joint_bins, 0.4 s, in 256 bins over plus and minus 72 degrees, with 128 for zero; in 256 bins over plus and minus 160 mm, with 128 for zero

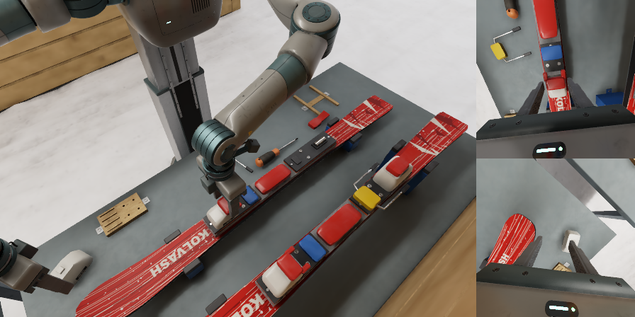R joints 78 86 -101 96 86 -67 -108, 447 -643 146, 0 0 -100, -87 -49 0, 69. L joints 80 -12 -100 70 83 -79 -6, 546 -211 150, 0 0 -100, 100 0 0, 60. Torso joints 892. Base. Camera 833 -361 801, -48 33 -81, 62 78 -4

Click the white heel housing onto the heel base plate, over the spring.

121 137 124 138 123 138 134 138 134 138 129 145 131 126 137 120 128 128 128 128
